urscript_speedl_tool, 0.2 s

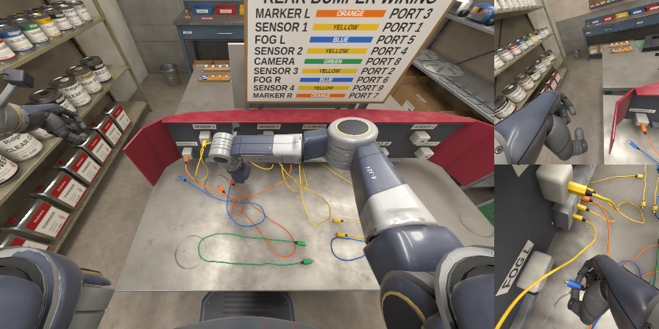R -56 561 403, -45 81 37, 86 50 -6, 3, tips 19 34 106, 19 58 108, 6 46 62, -10 43 55, -22 42 50. L -445 331 364, 33 93 19, 50 0 -87, 15, tips 18 -26 106, 17 -69 107, 6 -44 74, -10 -41 66, -22 -40 59. Base. Head 0 52. Camera 1435, 0 79 61, 100 0 0

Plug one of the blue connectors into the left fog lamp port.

speedl(in_tool([0.081, -0.003, 0.032, 0.02, -0.06, -0.09]), a=5) # right
rq_move(255) # right
set_thumb([0.000, 0.000, 0.000]) # right
set_index([0.000, 0.000, 0.000]) # right
set_middle([0.000, 0.000, 0.000]) # right
set_ring([0.000, 0.000, 0.000]) # right
set_little([0.000, 0.000, 0.000]) # right
speedl(in_tool([0.000, 0.000, 0.000, 0.00, 0.00, 0.00]), a=5) # left
rq_move(215) # left
set_thumb([0.000, 0.000, 0.000]) # left
set_index([0.000, 0.000, 0.000]) # left
set_middle([0.000, 0.000, 0.000]) # left
set_ring([0.000, 0.000, 0.000]) # left
set_little([0.000, 0.000, 0.000]) # left
set_base([0.000, 0.000, 0.00])
set_head([0.00, 0.00])
